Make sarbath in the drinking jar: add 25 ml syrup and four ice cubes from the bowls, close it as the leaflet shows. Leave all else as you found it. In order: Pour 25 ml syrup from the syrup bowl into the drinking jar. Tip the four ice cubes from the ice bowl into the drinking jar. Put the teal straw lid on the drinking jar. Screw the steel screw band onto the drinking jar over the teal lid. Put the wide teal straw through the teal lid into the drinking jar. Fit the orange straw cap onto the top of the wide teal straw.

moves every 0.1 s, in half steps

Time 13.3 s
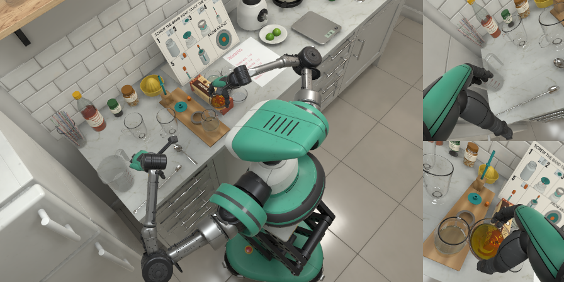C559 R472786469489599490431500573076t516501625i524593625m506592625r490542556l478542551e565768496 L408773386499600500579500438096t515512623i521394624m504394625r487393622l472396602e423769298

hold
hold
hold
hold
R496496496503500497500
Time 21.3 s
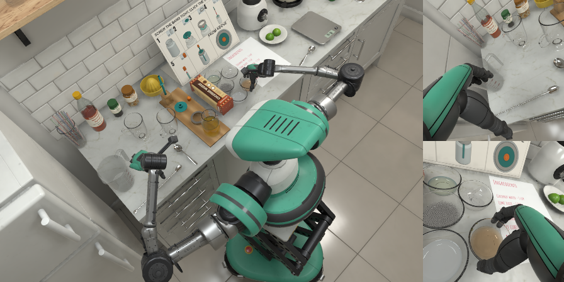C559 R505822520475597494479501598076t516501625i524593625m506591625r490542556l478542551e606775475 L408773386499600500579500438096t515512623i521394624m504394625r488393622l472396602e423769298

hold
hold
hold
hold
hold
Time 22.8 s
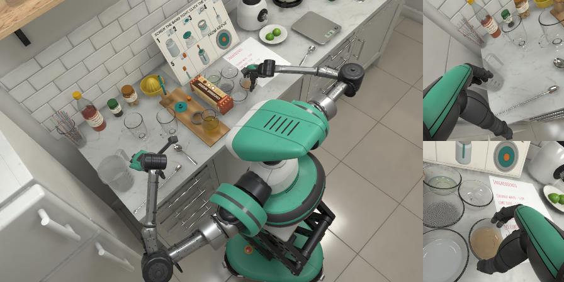C559 R506822520475597494479501598076t516501625i524593625m506591625r490542556l478542551e606775475 L408773386499600500579500438096t515512623i521394624m504394625r488393622l472396602e423769298

hold
hold
hold
hold
hold
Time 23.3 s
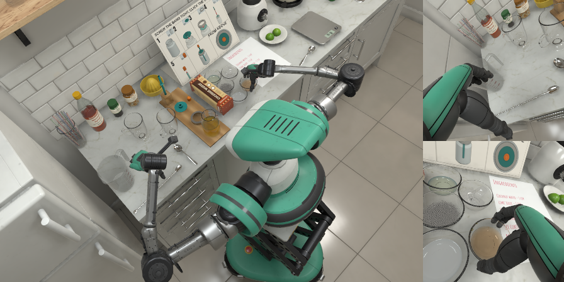C559 R506822520475597494479501598076t516501625i524593625m506591625r490542556l478542551e606775475 L408773386499600500579500438096t515512623i521394624m504394625r487393622l472396602e423769298

hold
hold
hold
hold
hold
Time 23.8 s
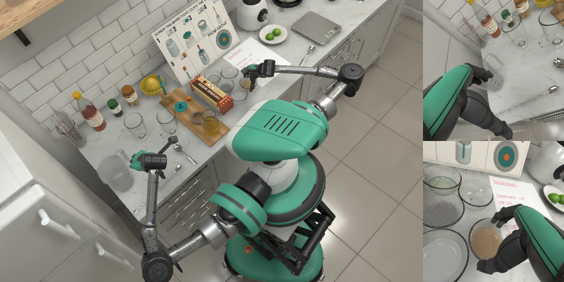C559 R506822520475597494479501598076t516501625i524593625m506591625r490542556l478542551e606775475 L408773386499600500579500438096t515512623i521394624m504394625r487393622l472396602e423769298

hold
hold
hold
hold
hold
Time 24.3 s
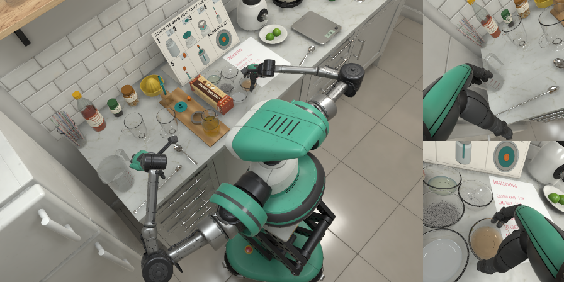C559 R506822520475597494479501598076t516501625i524593625m506591625r490542556l478542551e606775475 L408773386499600500579500438096t515512623i521394624m504394625r487393622l472396602e423769298

hold
hold
R500494500
R500488500
R500476500
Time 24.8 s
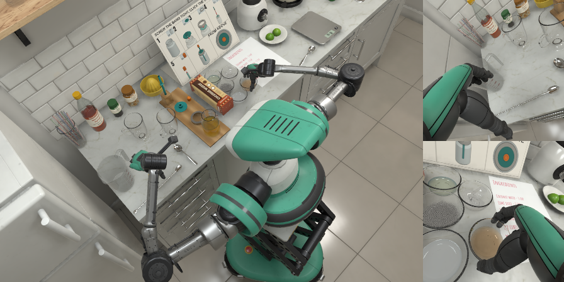C559 R506821520475597494479501598076t516501625i524593625m506591625r490542556l478542551e606775475 L408773386499600500579500438096t515512623i521394624m504394625r488393622l472396602e423769298

R499466499
R497454497
R495444493500498500500
R489436482501492499500
R480434469501488499500
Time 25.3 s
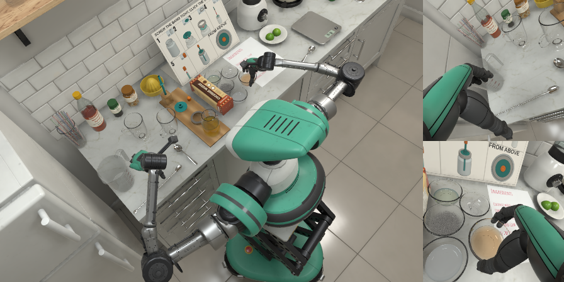C559 R504809518475597494477500597076t516501625i524593625m506591625r490542556l478542551e605774476 L408773386499600500579500438096t515512623i521394624m504394625r488393622l472396602e423769298

R467434452503484497500
R458438436501478496500
R448446419501474496500
R439452409504472496500
R435460402504470496500
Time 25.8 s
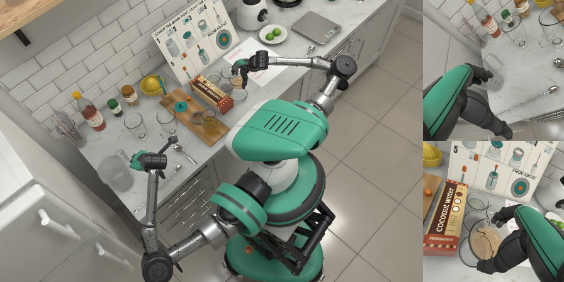C559 R493794500480598492458499591076t516501625i524593625m506591625r490542556l478542551e596769484 L408773386499600500579500438096t515512623i521394624m504394625r488393622l472396602e423769298

R433466398502470494500
R436474403501472496500e427458534 Le499500501
R441478410501474496500e425454527
R452482425503478497500e437460519
R461488439500482497500
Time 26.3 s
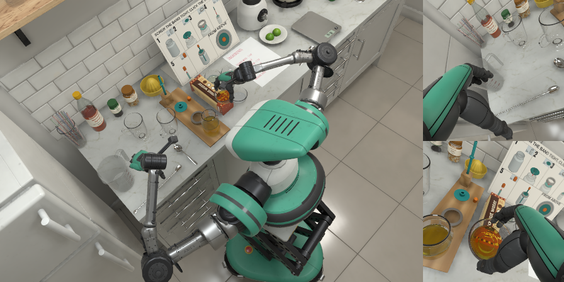C559 R477787476487599490437499577076t516501625i524593625m506591625r490542556l478542551e577759492 L408774386499600500579500438096t515512623i521394624m504394625r487393622l472396602e423769298

R473490458500488500500
R484494473500492500500
R492496488
hold
hold
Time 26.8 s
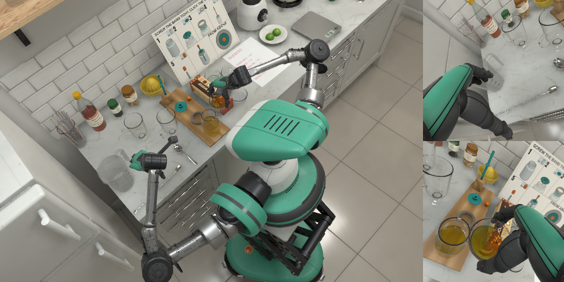C559 R472786469488599490432500573076t516501625i524593625m506591625r490542556l478542551e571756494 L408773386499600500579500438096t515512623i521394624m504394625r488393622l472396602e423769298

hold
hold
hold
hold
hold
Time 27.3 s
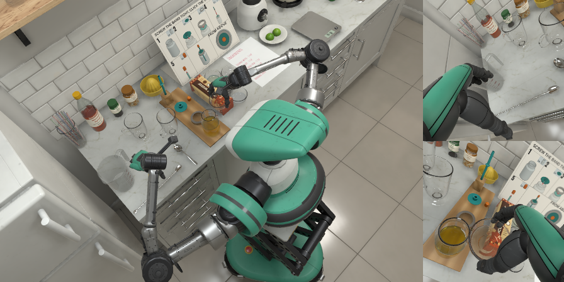C559 R472786469488599489432500573076t516501625i524593625m506591625r490542556l478542551e571756494 L408773386499600500579500438096t515512623i521394624m504394625r488393622l472396602e423769298

R497498495503500497500
R491496489505498494500
R483494483509498490500
R477492477513500485500
R474494475516500482500
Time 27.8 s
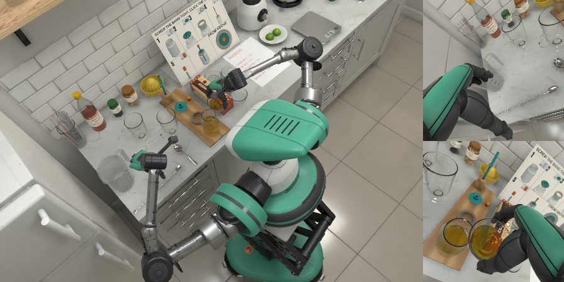C559 R470785466496600496431500573076t516501625i524593625m506591625r490542556l478542551e562751494 L408773386499600500579500438096t515512623i521394624m504394625r488393622l472396602e423769298

R476498476517500483500
R482500481516500485500
R486500485513500485500
R492498491513500485500
R494498495513500488500
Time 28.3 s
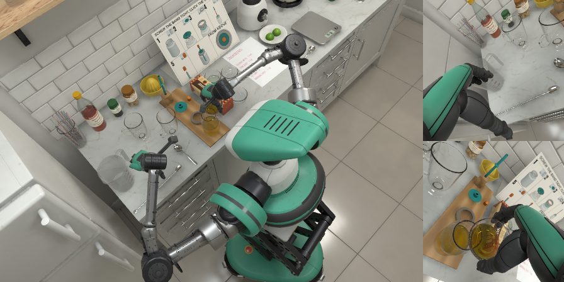C559 R466785462511599509431500573076t516501625i524593625m506591625r490542556l478542551e546744492 L408773386499600500579500438096t515512623i521394624m504394625r488393622l472396602e423769298

R496498496512500489500
R497498497511500488500
R498498496511498488500e478478486
R498496496511500488500e481470483
R497496497511500491500
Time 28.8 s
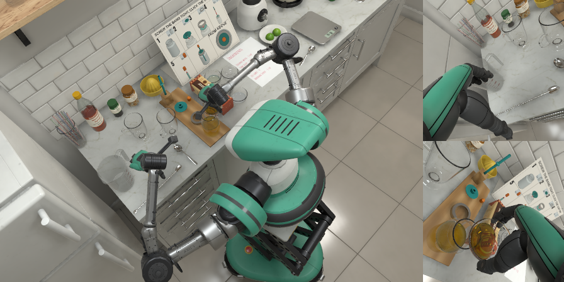C559 R465785462521596519431500573076t516501625i524593625m506591625r490542556l478542551e539739488 L408773386499600500579500438096t515512623i521394624m504394625r488393622l472396602e423769298

R497498497509500492500i500487500m499490499r500501499e483476483
R497500497508500491500e485474481
R498498496508500491500
R498498496508500491500e486478482
R499498499507500493500e490476481
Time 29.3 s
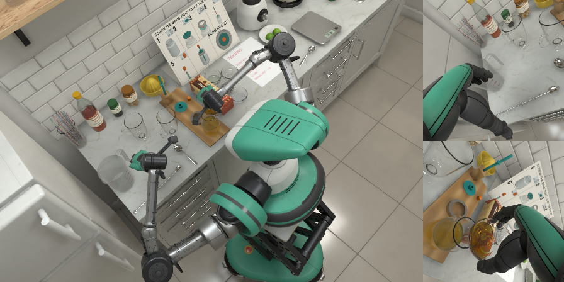C559 R465785461529592527431500573076t516501624i524592625m506591625r490543556l478542551e535733484 L408773386499600500579500438096t515512623i521394624m504394625r488393622l472396602e423769298

R499498499505500494500e496476483
Re498484487
hold
hold
hold
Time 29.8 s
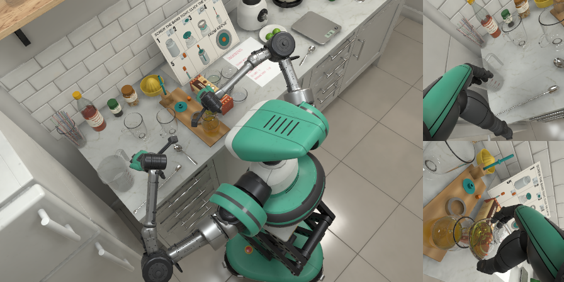C559 R464785461531590529431501573076t516501624i524592625m506591625r490543556l478542551e534730481 L408773386499600500579500438096t515512623i521394624m504394625r488393622l472396602e423769298

hold
hold
hold
hold
hold
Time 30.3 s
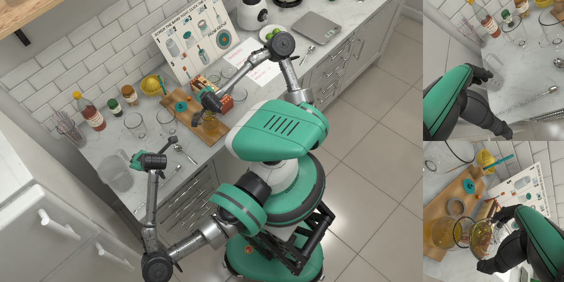C559 R464785461531590529431500573076t516501624i524592625m506591625r490543556l478542551e534730481 L408773386499600500579500438096t515512623i521394624m504394625r488393622l472396602e423769298

hold
hold
R500498500499500501500e505492497
R501498501496500504500e513490498
R504498501491500510500
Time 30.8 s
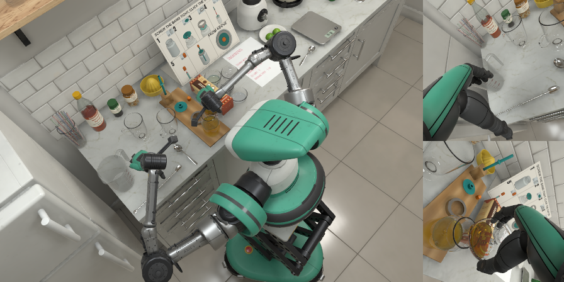C559 R464785461531591528431501573076t516501624i524592625m506591625r490543556l478542551e535729481 L408773386499600500579500438096t515512623i521394624m504394625r488393622l472396602e423769298

R506500502485500516500
R507500507480500522500
R508500509475500526500
R509500508475500526500
R509500505475500526500
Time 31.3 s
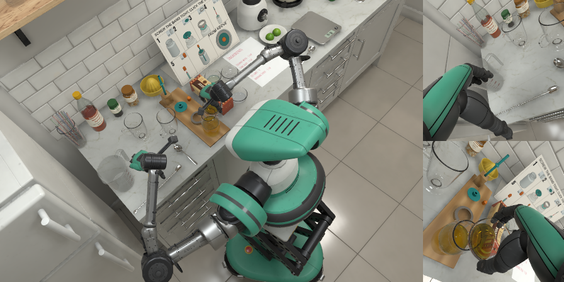C559 R465785462511599510431500572076t516501624i524592625m506591625r490543556l478542551e548735488 L408773386499600500579500438096t515512623i521394624m504394625r488393622l472396602e423769298

R509500508476500524500
R512498511477500525500
R516496515479500524500
R519496517480500520500
R516496515484500515500
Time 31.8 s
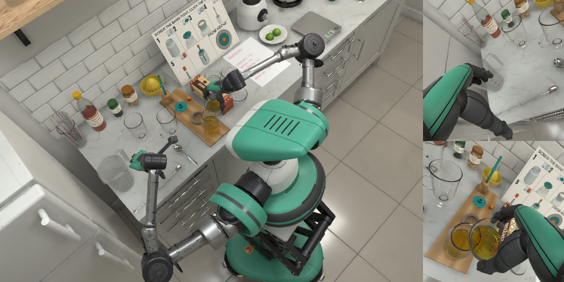C559 R468785465490599490431500572076t516501624i524592625m506591625r490543556l478542551e566747492 L408773386499600500579500438096t515512623i521394624m504394625r487393622l472396602e423769298

R510496509491500510500
R504498504496500504500
Rt501520500i498487501
hold
R500498500
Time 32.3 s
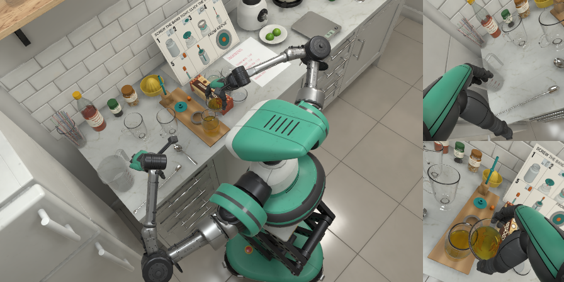C559 R469785466485598486431500573076t516501624i523592625m505591625r490543556l478542551e571750492 L408773386499600500579500438096t515512623i521394624m504394625r487393622l472396602e423769298

hold
hold
hold
hold
hold
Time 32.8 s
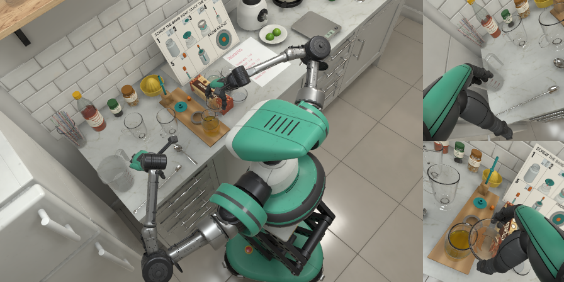C559 R469784466485598486431500573076t516500624i523592625m505591625r490543556l478542551e570750492 L408773386499600500579500438096t515512623i521394624m504394625r488393622l472396602e423769298

hold
hold
hold
hold
R506500508500502500500t500520500m501490499
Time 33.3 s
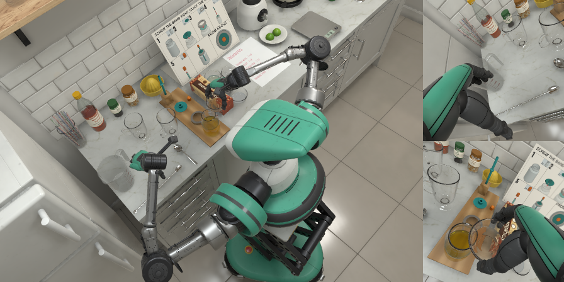C559 R469784466485598486431500573076t516500624i523592625m505591625r490543556l478542551e570750492 L408773386499600500579500438096t515512623i521394624m504394625r488393622l472396602e423769298

R514502520499506501500
R525504535499510501500
R536508550499514501500
R547514568499518501500
R556520582499522501500
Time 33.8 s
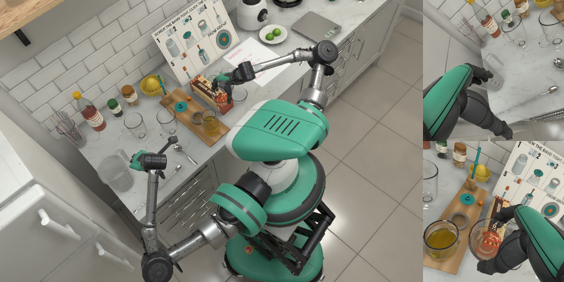C559 R477787477482597486439500579076t515500624i523592625m506591625r490543556l478542551e580757491 L408773386499600500579500438096t515512623i521394624m504394625r488393622l472396602e423769298

R562528590499526501500
R565534595500528503500
R565540595501528501500
R562544593500528500500
R559548587499528501500e542540465
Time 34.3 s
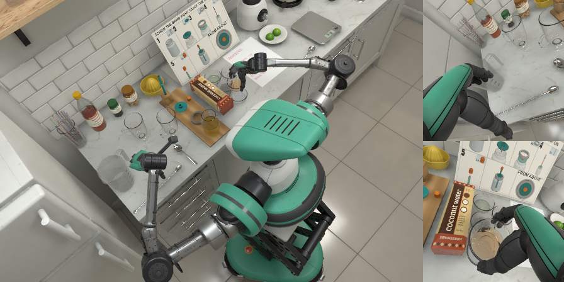C559 R493796502478597490460500592076t515500624i523592625m506591625r490543556l478542551e597771483 L408773386499600500579500438096t515512623i521394624m504394625r488393622l472396602e423769298

R556552582499526501500e536538468
R547556568501522501500
R536558553501518501500
R525558538500512500500
R516554525500508500500
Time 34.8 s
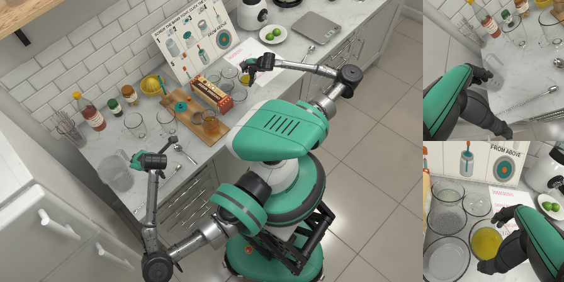C559 R504811518475597494477500597076t515500624i523592625m506591625r490543556l478542551e605778476 L408773386499600500579500438096t515512623i521394624m504394625r488393622l472396602e423769298

R508550512
R503542503
R501530499
R500518497
R500510500
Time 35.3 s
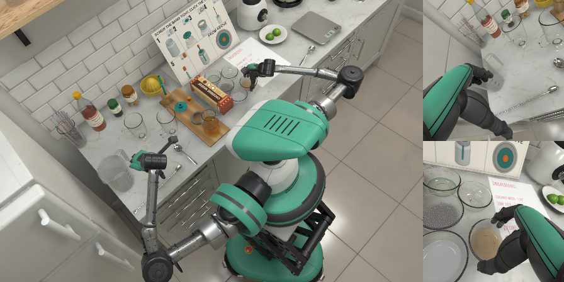C559 R506821520475597495479500598076t515500624i523592625m506591625r490543556l478542551e606778475 L408773386499600500579500438096t515512623i521394624m504394625r488393622l472396602e423769298

hold
R500502500
hold
hold
Rt501515501i500491501m500493500
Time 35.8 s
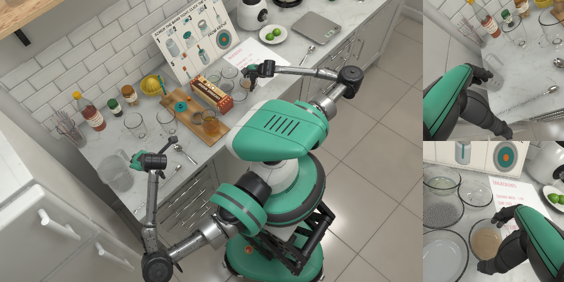C559 R505822520475597495479500598076t515500624i523592625m506591625r490543556l478542551e606778475 L408773386499600500579500438096t515512623i521394624m504394625r487393622l472396602e423769298

Rt500505500i500497500m500498500
Rt500499500i500501500m500501500
Rt500499500m500501500
Rt500499500i500502500m500502500
Rt500498500i500502500m500502500
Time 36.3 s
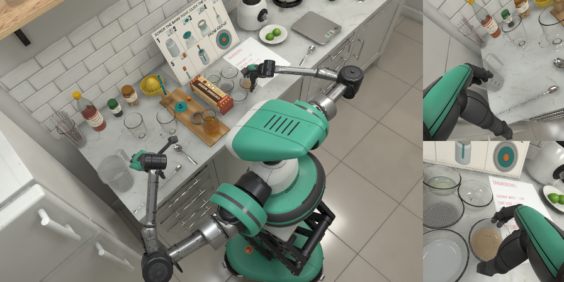C559 R505822520475597495479500598081t515498624i524594625m506593625r490543556l478542551e606778475 L408773386499600500579500438096t515512623i521394624m504394625r488393622l472396602e423769298

Rt500495500i500505500m500507500r500499501l500499501
Rt500490499i500509500m500512500r500499502l500499504
Ri500509499m500511500r500498506l500499503
Ri500506499m500507500r500499504l501499506
Rr500497504
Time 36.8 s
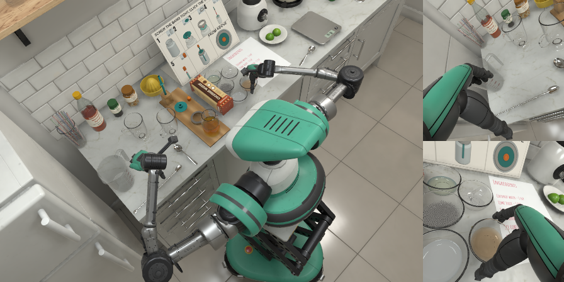C559 R505822520475597495479500598096t515488623i524604625m506605625r490541561l478540555e606778475 L408773386499600500579500438096t515512623i521394624m504394625r488393622l472396602e423769298

Rr500498503l501499504
Rr500499503l500500502
hold
Rl500500501
R500496500r500501501
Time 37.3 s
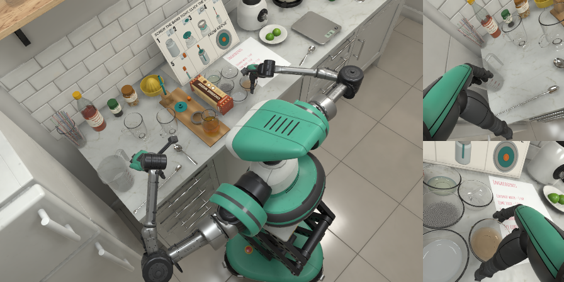C559 R505822520475597495479500598096t515487623i524606624m506606625r490539564l478539559e606778475 L408773386499600500579500438096t515512623i521394624m504394625r488393622l472396602e423769298

R500490500r500501501
R497474500499498501500r500501501
R493460505499494504500r500500501e496506502
R480448520498488509500
R464446535495482512500
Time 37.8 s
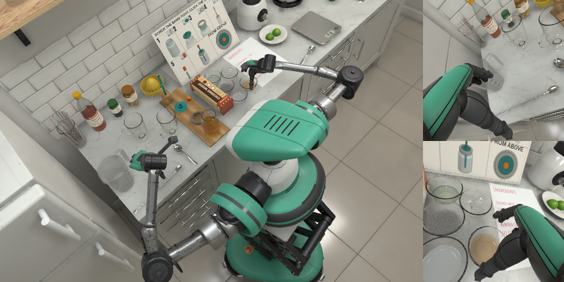C559 R504816521473596493476500597096t515487623i524606624m506606625r490540565l479539560e605778476 L408773386499600500579500438096t515512623i521394624m504394625r488393622l472396602e423769298

R444462552492474515500
R431484562493470517500
R431508562494470519500
R441522555495474517500
R460526539497484513500
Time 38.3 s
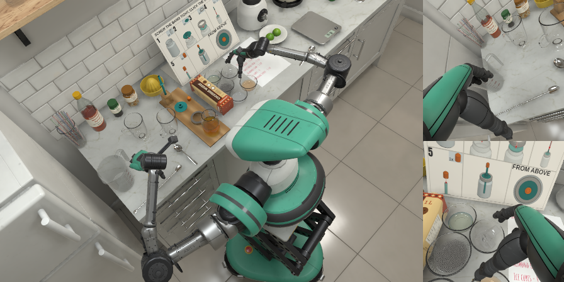C559 R487812536463590478451501587096t515487623i524606624m506606625r490540566l479539560e593770486 L408773386499600500579500438096t515512623i521394624m504394625r488393622l472396602e423769298

R476520524498490509500
R491512510
R499506504500500503500
hold
R501500499
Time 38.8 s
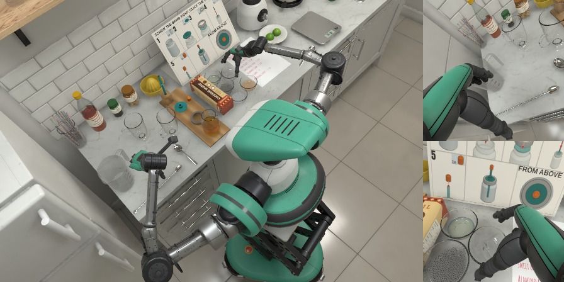C559 R484814539460588475447500585096t515487623i524606624m506606625r490540566l479539560e590769488 L408773386499600500579500438096t515512623i521394624m504394625r488393622l472396602e423769298

hold
R499506499
R497514500
R497524500501498499500
R499530501
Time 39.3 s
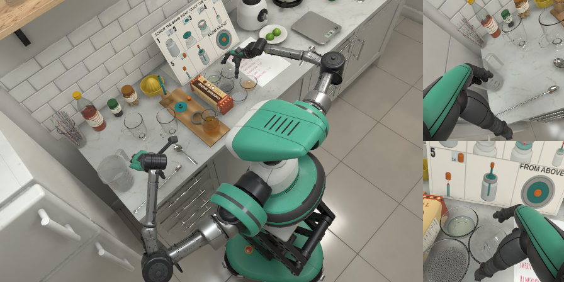C559 R483817539460588475447500585096t515487623i524606624m506606625r490540566l479539560e589770488 L408773386499600500579500438096t515512623i521394624m504394625r488393622l472396602e423769298

R500530500
R500520500
R501510499
hold
hold
